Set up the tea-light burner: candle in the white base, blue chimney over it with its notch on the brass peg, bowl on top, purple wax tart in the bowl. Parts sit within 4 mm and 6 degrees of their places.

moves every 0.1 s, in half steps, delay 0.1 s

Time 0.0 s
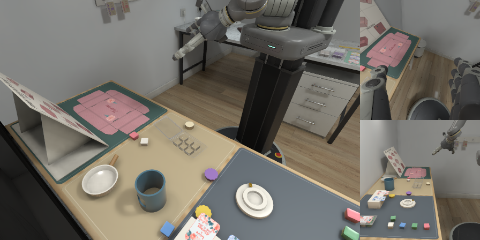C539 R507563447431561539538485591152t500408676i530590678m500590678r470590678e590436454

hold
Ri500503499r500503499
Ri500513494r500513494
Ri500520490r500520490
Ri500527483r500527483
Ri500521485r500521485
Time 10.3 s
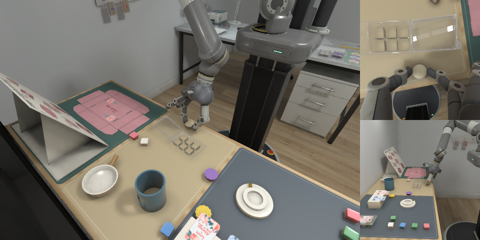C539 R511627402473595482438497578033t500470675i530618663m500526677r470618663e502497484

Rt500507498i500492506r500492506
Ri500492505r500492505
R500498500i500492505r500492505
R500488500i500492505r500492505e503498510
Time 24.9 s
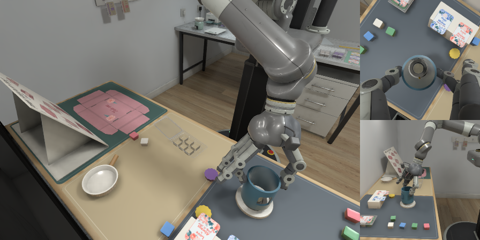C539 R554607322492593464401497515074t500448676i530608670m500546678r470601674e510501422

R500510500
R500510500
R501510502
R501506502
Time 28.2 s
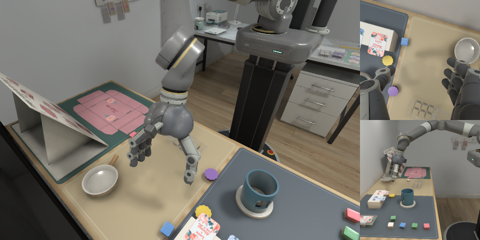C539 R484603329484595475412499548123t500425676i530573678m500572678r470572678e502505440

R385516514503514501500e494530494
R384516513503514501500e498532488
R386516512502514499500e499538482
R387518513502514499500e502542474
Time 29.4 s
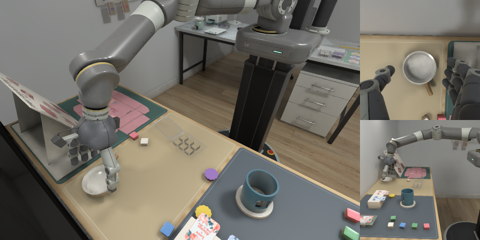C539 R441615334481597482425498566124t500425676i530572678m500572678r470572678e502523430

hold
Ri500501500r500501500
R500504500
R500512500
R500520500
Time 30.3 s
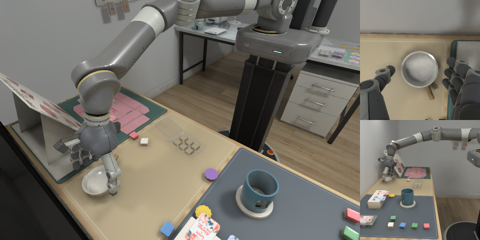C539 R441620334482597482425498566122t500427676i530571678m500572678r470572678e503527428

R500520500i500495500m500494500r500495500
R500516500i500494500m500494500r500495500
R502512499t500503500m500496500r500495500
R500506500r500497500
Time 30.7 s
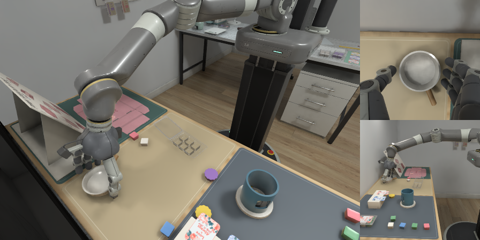C539 R441625334482597482425498566113t500430676i530566678m500566678r470567678e503529428

Rt500503500
Rt500501500i500498500m500498500r500498500
Rr500499500
R500500500t500505500i500494500m500494500r500495500
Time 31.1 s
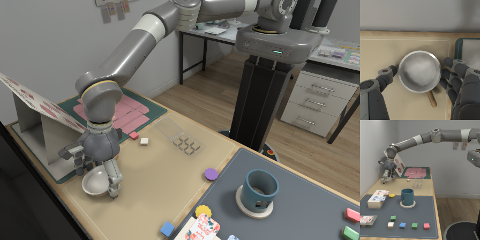C539 R441625334482597481425498566109t500432676i530564678m500564678r470564678e503530428

Ri500494500r500495500
Rt500505500i500494500m500494500r500495500
Rt500503500i500494500m500494500r500495500
Rt500503500i500494500m500499500r500495500
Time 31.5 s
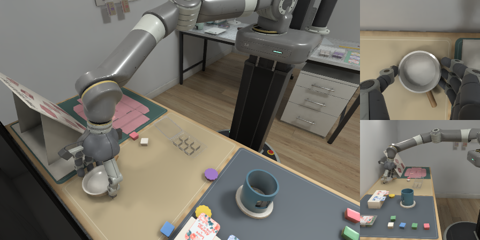C539 R441625334482597481425498566099t500436676i530557678m500559678r470559678e503530428

Rt500499500i500494500r500495500
Ri500495500r500495500
Ri500495500r500495500
Rt500499500i500499500r500495500
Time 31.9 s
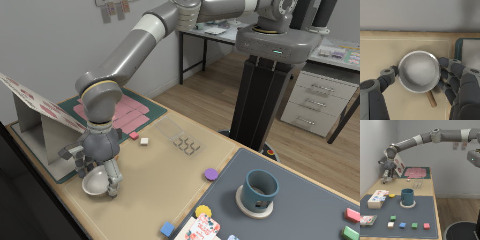C539 R441625334482597481425498566101t500435676i530551678m500559678r470553678e503530428

Rr500495500
Ri500501500r500495500
Rr500495500
Rr500495500
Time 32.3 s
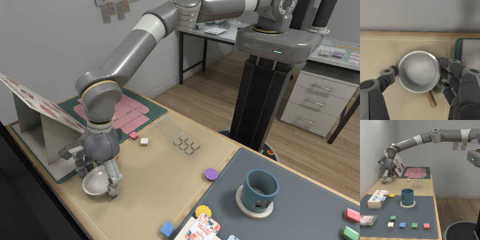C539 R441625334482597481425498566101t500434676i530552678m500559678r470547678e503530428

Rt500506500i500499500m500499500r500499500
Rt500512500i500496500m500496500r500498500
Rt500517500i500493500m500493500r500495499
Rt500518500i500492500m500491500r500492499
Rt500516500r500491499
Rt500516500i500490500m500490500r500490499
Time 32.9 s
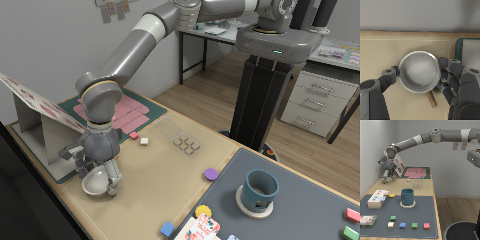C539 R441625334482597482425498566096t500439676i530551678m500558678r470548678e503530428

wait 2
R500488500
R503474501
R515460499500496500500
R535454497500492500500
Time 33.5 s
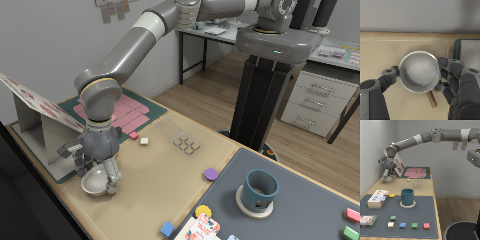C539 R442622334482597481425498566096t500439676i530551678m500558678r470548678e502526429

R562452494500490500500e490454528
R589454488500488500500e493450529
R604456487500488500500e498444522
R611458488502490499500e504444516
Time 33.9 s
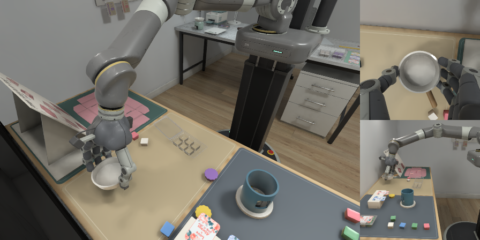C539 R457612332482596480420498559096t500439676i530551678m500558678r470547678e501514436

R613460487502490499500e506454511
R617464485502488499500
R617466485501488497500
R617468485501488497500
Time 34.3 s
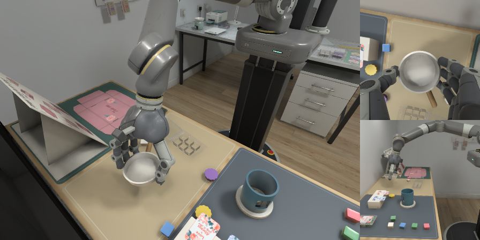C539 R482603329484596479415497553096t500439676i530551678m500558678r470547678e503504437

R617470485499488498500e514468488
R617474485500488500500e514474483
R618476487502488499500e517474477
R618478487501488497500e519478472
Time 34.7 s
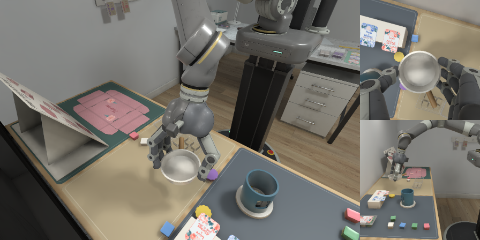C539 R508597326485596478411497545096t500439676i530551678m500558678r470547678e507496433

R617482485502488499500e521480468
R617484485500488500500e523484463
R619486486499488498500e526486459
R616490487500488500500e528488455
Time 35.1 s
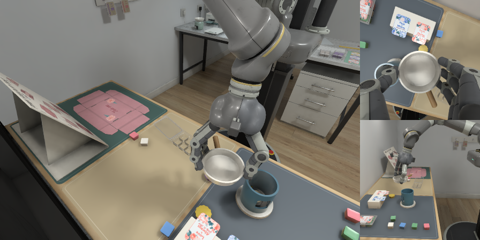C539 R534594323488596476407497537096t500439676i530551678m500558678r470547678e512492426

R598500488500488500500e523498458
R577512490501488497500
R541522496501492497500
R513524500
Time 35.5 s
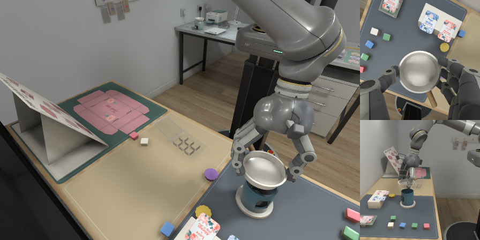C539 R554595321490597476404497529096t500439676i530551678m500558678r470547678e516493418

R500514500500498500500
hold
hold
hold
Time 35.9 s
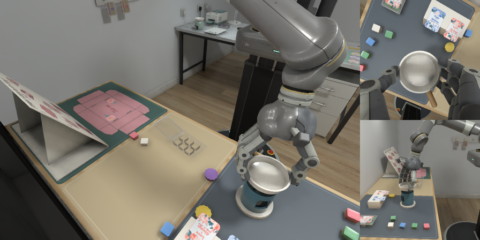C539 R554597321490597476404497527096t500439676i530551678m500558678r470547678e516494417

R500502500
R499506503
R499508503497500499500
R500510500
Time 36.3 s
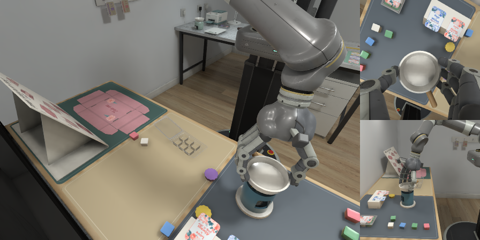C539 R554599321490596475404497527096t500439676i530551678m500558678r470547678e515495418

R500510500
R500510500
R498510501
R498510501
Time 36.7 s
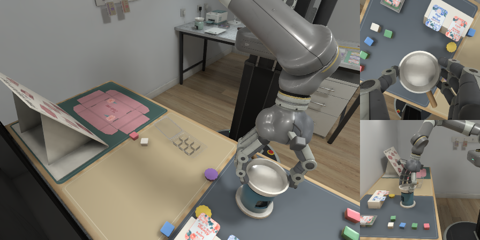C539 R554601321491596475404498527096t500439676i530551678m500558678r470547678e515496417

R500508500
R500506500
R501504502
R501502502
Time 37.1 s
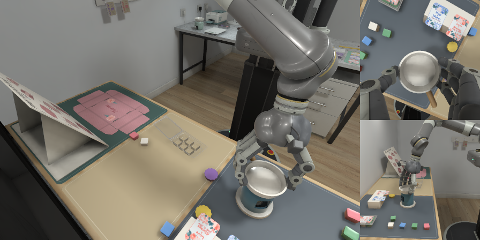C539 R554603321490596475404498528096t500439676i530551678m500558678r470547678e515497417

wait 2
R500500500i500494500r500494499
Rt500507503i500506502m500498502r500501501
Rt500491505i500527502m500506503r500528503
Rt500475502i500560487m500522502r500563488
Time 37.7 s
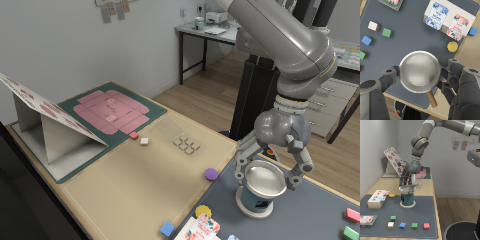C539 R554603321490596475404498527100t500439678i530560681m500561679r470555680e515497417

Rt500472499i500562478m500524500r500558486
Rt500479497i500541480r500539483
Ri500519487m500512498r500518488
Rt500494498i500508494m500507498r500513490
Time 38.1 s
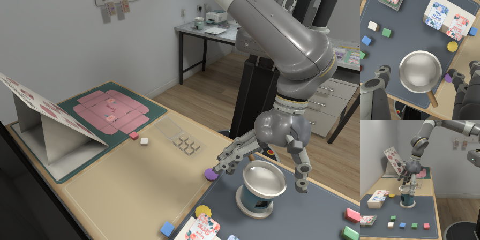C539 R554603321490596475404498527151t500411677i530621660m500586679r470615664e515497417

Rt500495498
R500498500t500502499m500496499r500506496
R500488500t500511500m500488500
R500478500500498500500t500511500m500488500
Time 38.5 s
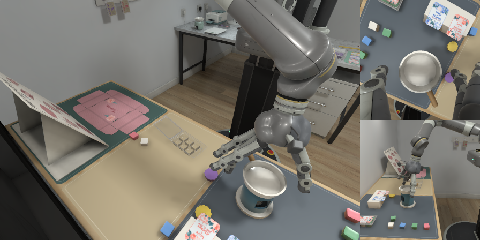C539 R554602321490596475404498527147t500413677i530625657m500584678r470625657e515496417

R496474502500492500500t500510499m500489499
R486470508497484499500t500508499m500489499e487492530
R466460516497474499500t500507500m500489500e476490552
R447454528497464499500t500506499m500487500e470486571
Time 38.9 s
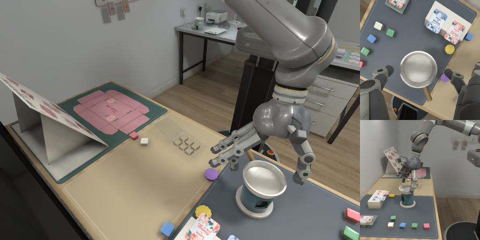C539 R552596322493596473402498519123t500424676i530625657m500570678r470625657e514494420

R432462543497458499500t500507499m500487500e464490590
R421474556497454499500t500508499m500488500e462500602
R416486563497454499500t500509500m500487500e464512606
R417502565497454499500t500509500m500488500e467524599
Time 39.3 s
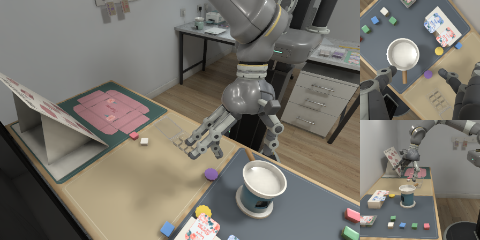C539 R534589334504595470402498482097t500433676i530625657m500553678r470625657e504493445

R428530557497456499500t500509500m500488500e470542580
R448560539495460498500t500510500m500495500
R479588516496468500500t500510500m500495500
R502600499498476501500t500510500m500496500
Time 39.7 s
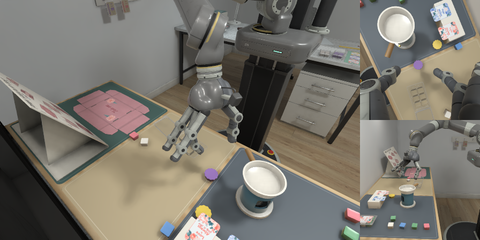C539 R523600343514594469411497454077t500443676i530625657m500543678r470625657e499504457

R511592492498482501500t500511500e489560476
R508574493498488501500t500512500e492552481
R504552498t500502500i500499500m500495500r500499501e496532488
R502530499500500500500t500505499i500497503m500488498r500496503e498520492
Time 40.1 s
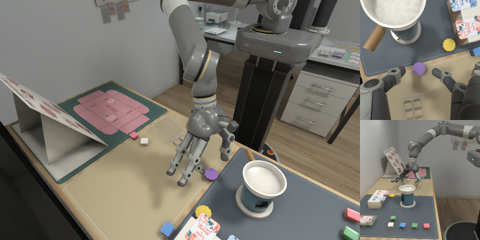C539 R525616341517594470417497445063t500454676i530625657m500540678r470625657e497513453

R500514500t500501500i500500499m500499500r500500499e499506498
Rt500508499i500498502m500495499r500498501e500498500
Rt500503500i500501499m500507501r500503498
Ri500505496m500505501
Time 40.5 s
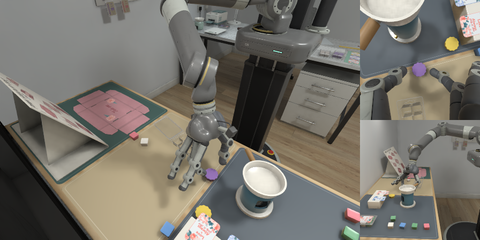C539 R525619341517594470416497445052t500458675i530621660m500534677r470623658e497516452

R500500500t500501501i500504496m500504501
R500508500i500502498
R500516500500502500500
R502520499500504500500t500501500
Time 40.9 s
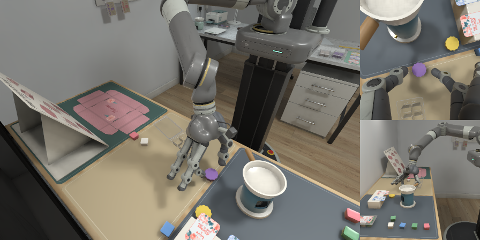C539 R525621341516594470416497446056t500459676i530625657m500538678r470624657e497516452

R500520500m500499500
R500520500t500504499i500498502m500494499r500499501
R500518500t500504500i500499500m500496500r500500499
R500514500t500505500i500500499m500495500
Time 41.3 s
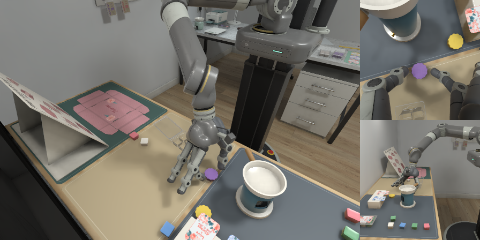C539 R525625341516594469415497447050t500462676i530624658m500535678r470623658e497519450

R500510500t500504500i500501499m500496500
Rt500505500m500495500
Rt500505500m500495500
Rt500505500m500495500
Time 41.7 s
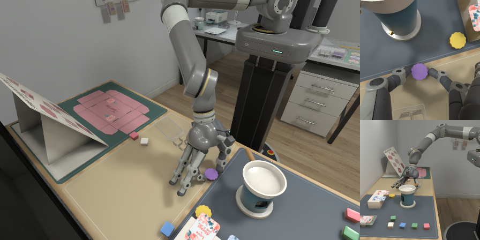C539 R525627341516594469415497447040t500466676i530625657m500530678r470619662e497519450

Rt500501500m500499500
Rt500503499i500498502m500495498r500504496
Rt500505498i500493506m500490497r500501500
Rt500507498i500493506m500488497r500496503
Ri500492506r500494505
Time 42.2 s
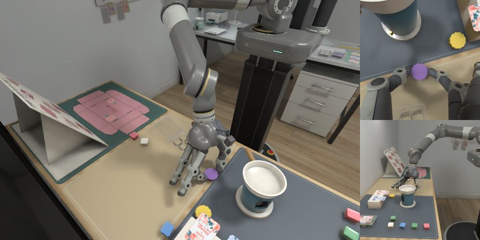C539 R525626341516594469415497447037t500468676i530621660m500528678r470619662e497519450

Rt500508498i500492506m500489497r500492506
Ri500492506r500492506
Ri500492505r500493504
Ri500492505r500496502
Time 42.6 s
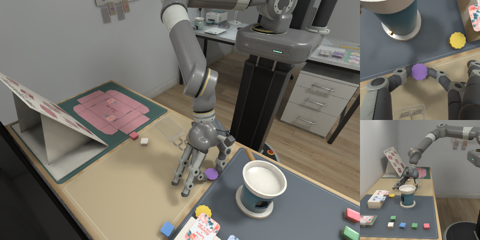C539 R525626341516594469415497447037t500468675i530611667m500528678r470610669e497519450

R500498500i500492505r500498501
R500488500i500492505r500494503e499498507
R501474502500502500500i500492504r500493504e500486509
R501458502500506500500e501474511
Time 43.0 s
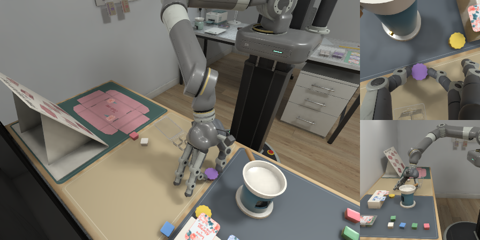C539 R525625341516594469415497447037t500468675i530602673m500528678r470604672e497518451

R501442502500512500500r500495502e503462514
R503420505500520500500i500497501e506448520
R505402504502526499500e510436519
R504394486500532500500i500498501r500497501e515432503
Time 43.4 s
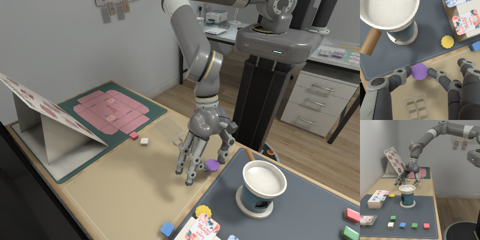C539 R525610342512594467409497458037t500468675i530596676m500528678r470597675e498507455

R507402462500536500500e520438478
R519424430502538499500e525454437
R538450411502538499500e531468406
R562470408501536502500e535478397
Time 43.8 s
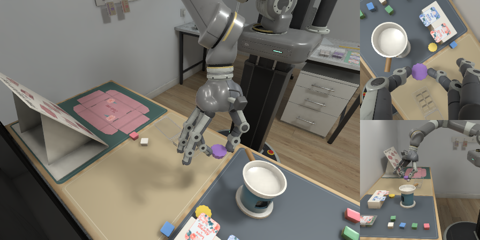C539 R528591332503594466401498484037t500468675i530595676m500528678r470595676e503496443

R582486424499534503500
R595504462498534501500
R596520496498534501500
R567530514498530501500
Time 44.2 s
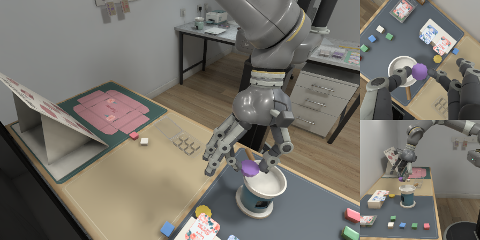C539 R547589319494594467401497511037t500468675i530595676m500528678r470595676e512492425

R537530514497522499500e508508477
R515530510499512498500e498518488
R503526505
hold
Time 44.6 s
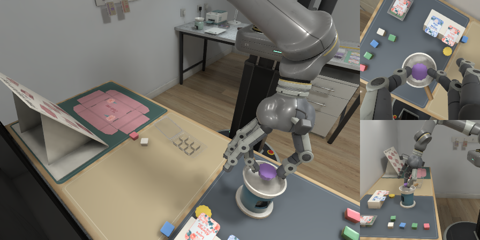C539 R554596321489594467403497525037t500468675i530595676m500528678r470595676e513494422

R500504500
hold
hold
hold
R500504500
